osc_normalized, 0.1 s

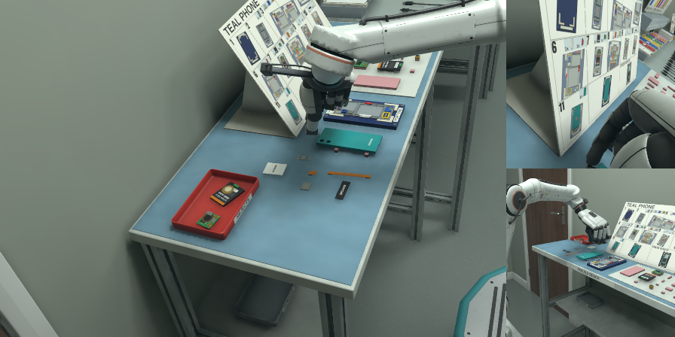R 670 104 48, 16 4 -99, 29 -96 1, 0, tips 24 52 155, 26 80 157, 9 63 89, -15 60 79, -31 60 72. Base. Camera 300 976 710, 41 -66 -63, -90 -41 -15

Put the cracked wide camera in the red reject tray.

[0.026, 0.128, -0.001, 0.006, -0.001, 0.114, 1.00, 0.000, 0.000, 0.000, 0.000, 0.000, 0.000, 0.000, 0.000, 0.000, 0.000, 0.000, 0.000, 0.000, 0.000, 0.000, 0.000, 0.000, 0.000]
